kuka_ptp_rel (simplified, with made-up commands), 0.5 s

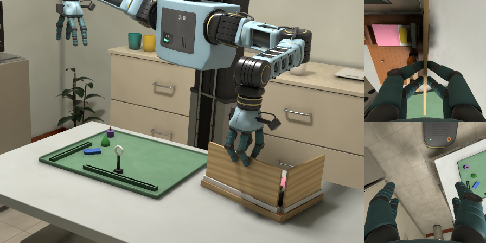R joints 119 51 -99 107 -69 98 146, 431 -196 294, 0 0 -100, 0 100 0, 112, tips 19 -66 131, 19 66 131, -19 66 131, -19 -66 131. L joints 104 91 -110 76 -89 84 -10, 378 619 120, 0 -1 -100, 100 10 0, 0, tips 19 8 130, 19 -8 130, -19 -8 131, -19 8 131. Torso joints 706. Base. Camera 1240 1401 577, -61 -73 -31, -78 63 6

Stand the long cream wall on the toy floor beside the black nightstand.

R: PTP_REL {A1 0.10, A2 0.13, A3 0.04, A4 0.31, A5 0.04, A6 0.01, A7 0.19}
L: PTP_REL {A1 0.15, A2 0.44, A3 0.32, A4 0.43, A5 -0.24, A6 0.36, A7 0.03}
L: GRIP(9.2)
L: SET_thumb({thumb_x 0.1, thumb_y 15.3, thumb_z 5.5})
L: SET_index({index_x 0.0, index_y -23.9, index_z 11.1})
L: SET_middle({middle_x 0.0, middle_y -25.3, middle_z 12.4})
L: SET_ring({ring_x 0.0, ring_y 24.4, ring_z 12.3})
